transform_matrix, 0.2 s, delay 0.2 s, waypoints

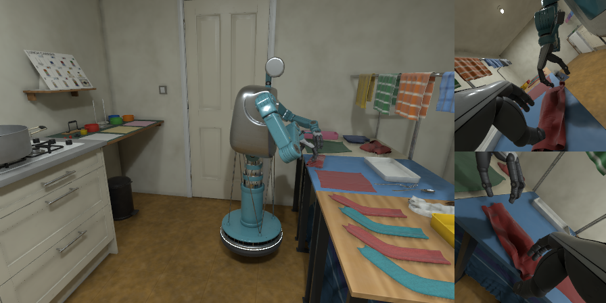R 347 -77 823, 0 0 -100, 100 0 0, 59, tips 15 10 124, 21 84 125, 4 84 125. L 438 90 850, 6 -49 -87, -15 86 -49, 48, tips 14 -14 124, 22 -80 126, 4 -76 125. Base. Camera 121 -1649 1322, -18 94 -29, 98 18 0
right matrix: -0.002 1.000 -0.004 0.347 1.000 0.002 0.003 -0.077 0.003 -0.004 -1.000 0.823; gripper: 0.059; thumb: 0.015 0.010 0.124; index: 0.021 0.084 0.125; middle: 0.004 0.084 0.125
left matrix: -0.987 -0.152 0.059 0.438 -0.161 0.858 -0.488 0.090 0.023 -0.491 -0.871 0.850; gripper: 0.048; thumb: 0.014 -0.014 0.124; index: 0.022 -0.080 0.126; middle: 0.004 -0.076 0.125
base: 0.000 0.000 0.000

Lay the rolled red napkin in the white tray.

right matrix: -0.001 1.000 0.010 0.353 1.000 0.001 0.002 -0.078 0.002 0.010 -1.000 0.844; gripper: 0.060; thumb: 0.015 0.009 0.124
left matrix: -0.918 -0.377 0.126 0.444 -0.396 0.845 -0.360 0.097 0.029 -0.380 -0.924 0.863; gripper: 0.050; thumb: 0.015 -0.014 0.125; index: 0.021 -0.079 0.126; middle: 0.004 -0.079 0.125
